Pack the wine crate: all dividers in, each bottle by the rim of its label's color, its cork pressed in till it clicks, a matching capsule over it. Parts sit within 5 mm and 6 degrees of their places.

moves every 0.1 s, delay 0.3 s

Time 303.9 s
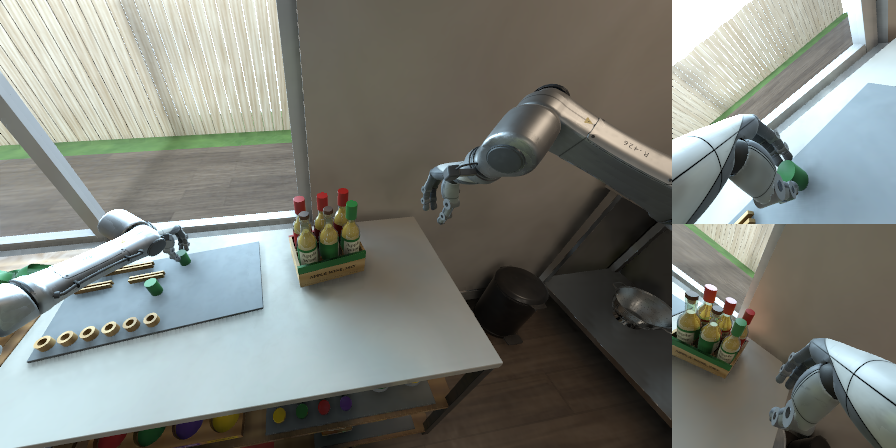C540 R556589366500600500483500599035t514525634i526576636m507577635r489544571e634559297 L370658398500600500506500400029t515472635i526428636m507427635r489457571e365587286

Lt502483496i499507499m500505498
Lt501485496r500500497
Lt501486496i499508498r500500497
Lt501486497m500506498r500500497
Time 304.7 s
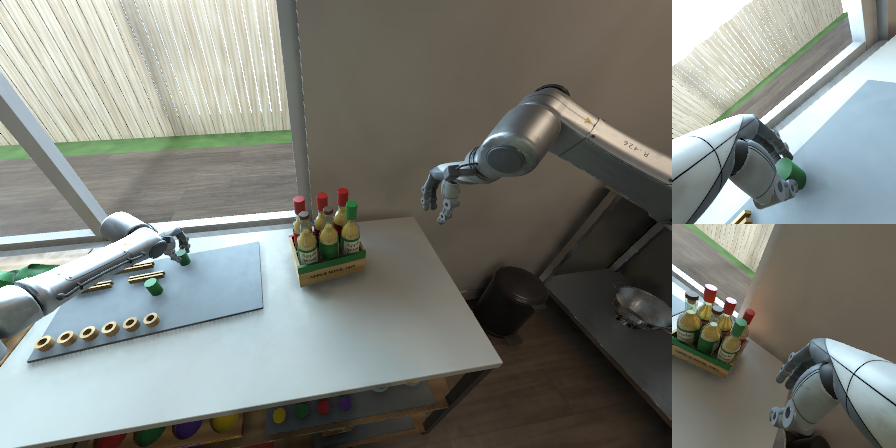C540 R556589366500600500483500599035t514525634i526576636m507577635r489544571e634559297 L370659398500600500506500400026t515470634i526429635m507428635r489457565e366588286

L505463498501502500500t501486496r500499498
L511453498500503500500t501486497e491475500
L521450498500504500500t501486497r500498499e493475503
L530452498500504500500t501486497e496478505
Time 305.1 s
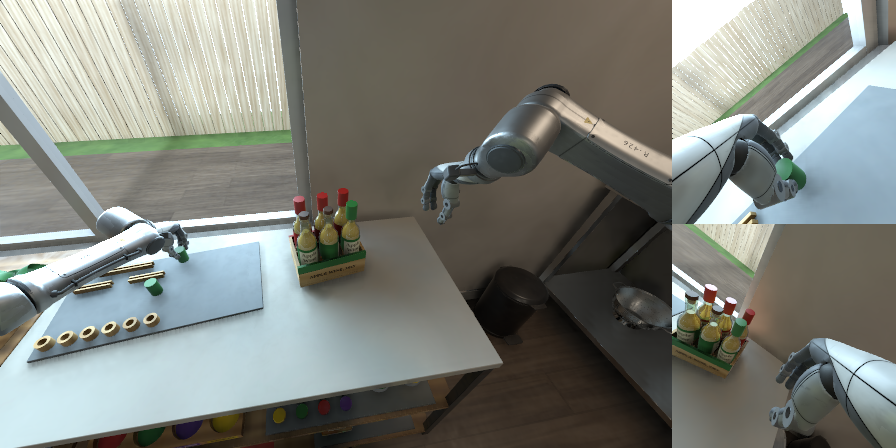C540 R556589366500600500483500599035t514525634i526576636m507577635r489544571e634559297 L370654398500600500505500400026t515470634i526429635m507428635r489456562e365586286

L540459497499504500500t501486496
L546465497499503500500t501486496
L551471496499503500500t501486496
L553473497500504500500t501486496
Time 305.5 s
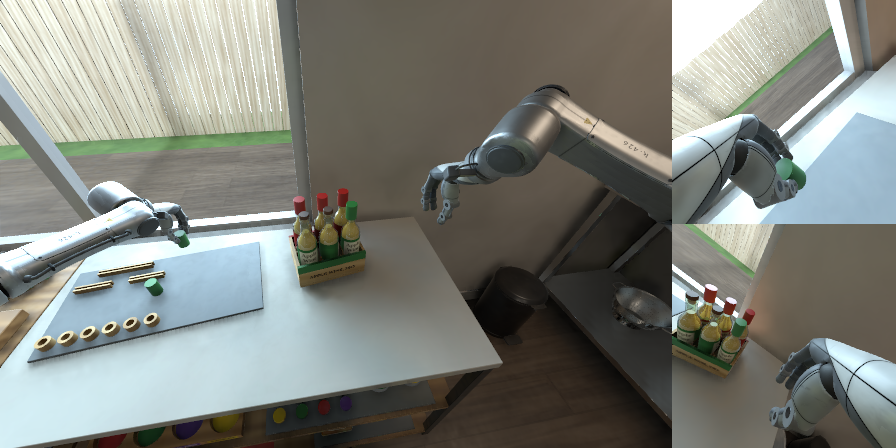C540 R556589366500600500483500599035t514525634i526576636m507577635r489544571e634559297 L380635398500600501500501400026t515470634i526429635m507428635r489454560e361577285

L553475496500504499500t501486497
L553475497500504499500t501486497
L552476496499503500500t501486497
L552476497499503500500t501486496e516495523
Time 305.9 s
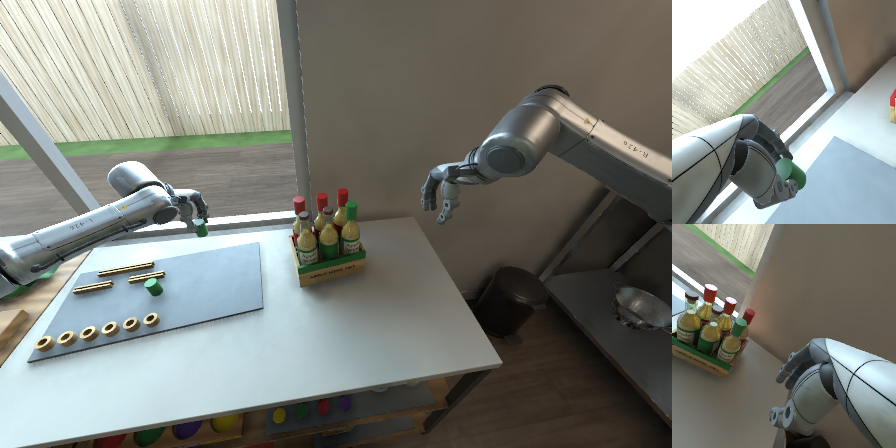C540 R556589366500600500483500599035t514525634i526576636m507577635r489544571e634559297 L400623397499600500495500400026t515470634i526429635m507428635r489453560e362574288

L552476497500504500500t501486496
L552475496500504500500t501486496
L553475496500504500500t501486496
L552475496500503499500t501486496
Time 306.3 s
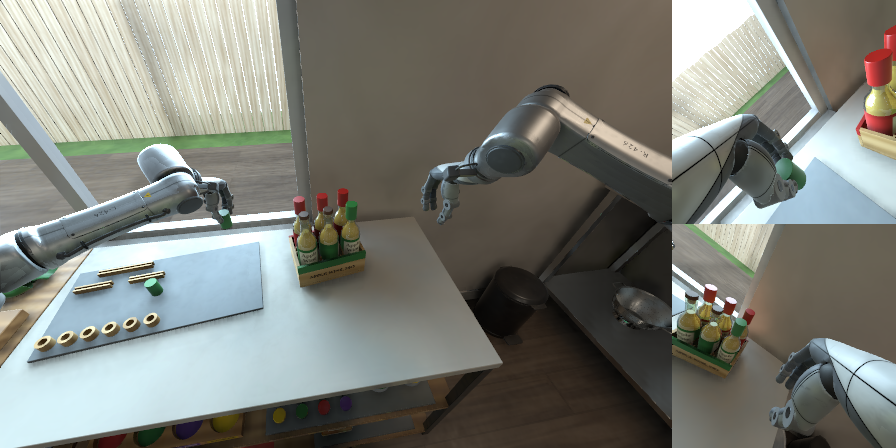C540 R556589366500600500483500599035t514525634i526576636m507577635r489544571e634559297 L419615396500600500492500400026t515470634i526429635m507428635r489453560e367573296

L552476497500503499500t501486497
L551476496500504500500t501486497
L552476496499504500500t501486497
L551475496500503500500t501486496e533488527
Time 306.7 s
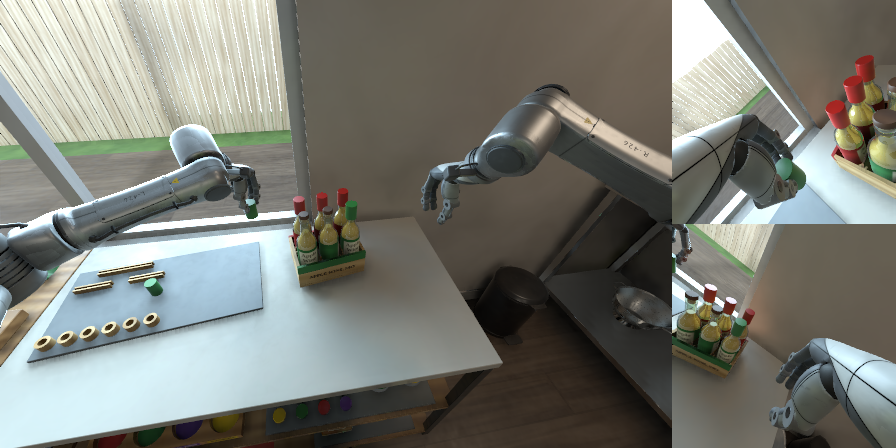C540 R556589366500600500483500599035t514525634i526576636m507577635r489544571e634559297 L443604394500600500486500401026t515470634i526429635m507428635r489453560e375571306

L551475497500503500500t501486496
L552475496500504500500t501486496
L552476496500504499500t501486496
L551478496500503499500t501486496
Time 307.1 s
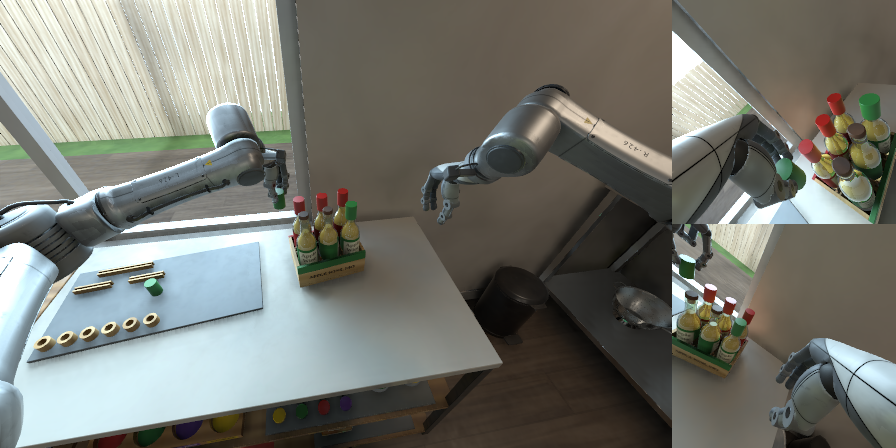C540 R556589366500600500483500599035t514525634i526576636m507577635r489544571e634559297 L464594393500600500481500402026t515470634i526429635m507428635r489453560e387568316

L547492497500503500500t501486497
L540508497501503500500t501486497
L524518497t501486497
L509519498t501486496
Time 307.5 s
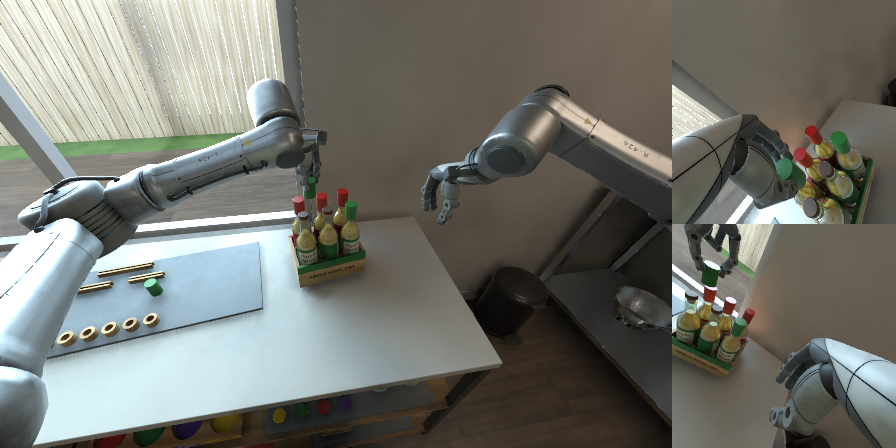C540 R556589366500600500483500599035t514525634i526576636m507577635r489544571e633559297 L485585392500600500477500403026t515470634i526429635m507428635r489453560e402563326

L500513499t501486496
Lt501486496
Lt500486496
Lt500486496
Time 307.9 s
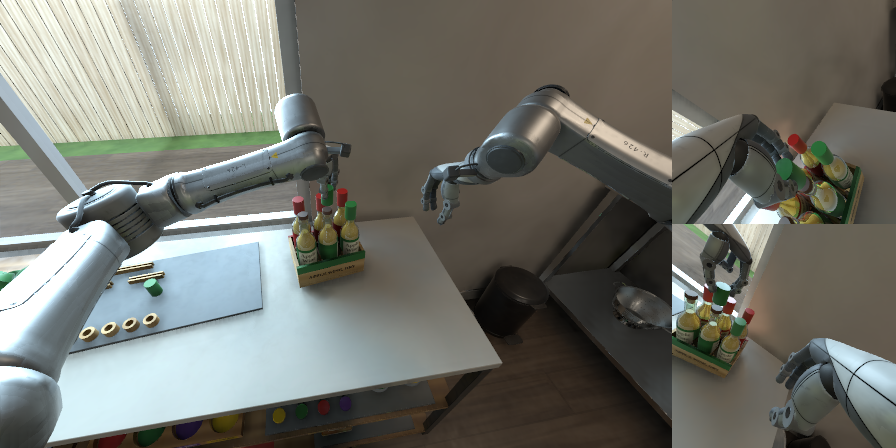C540 R556589366499600500483500599035t514525634i526576636m507577635r489544571e633559297 L494592392500600500474500403026t515470634i526429635m507428635r489453560e410567328

Lt500486497
Lt500486497
L497499498t500486497
Lt500486496
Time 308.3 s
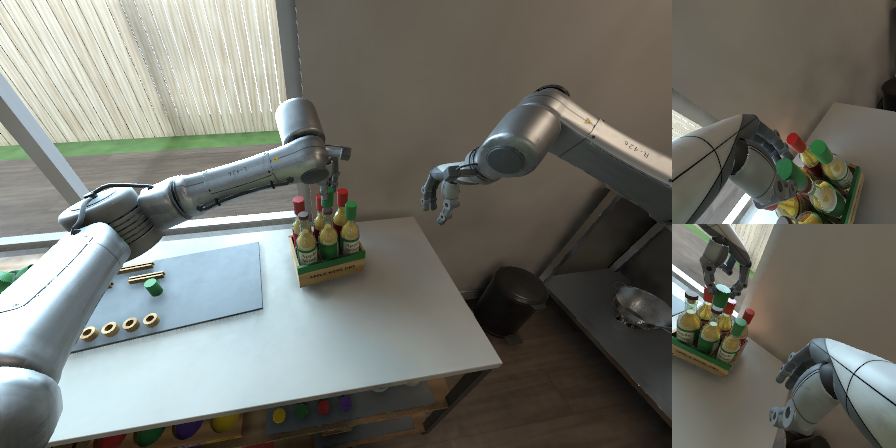C540 R556589366499600500483500599035t514525634i526576636m507577635r489544571e633559297 L494593392500600500475500403026t515470634i526429635m507428635r489453560e410568328

L497499498t500486496
L498499499t500486496
Lt500486496
Lt500486496
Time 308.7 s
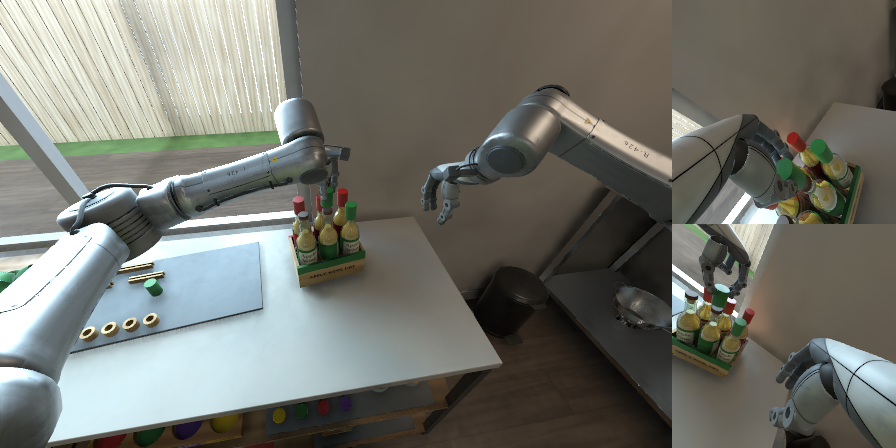C540 R556589366499600500483500599035t514525634i526576636m507577635r489544571e633559297 L494593392500600500475500403026t515470634i526429635m507428635r489453560e410568328

L500502498t500486496e501498501
L501508498t500486497
L500513498t500486497
L500517498t500486497
L499518498t500486496
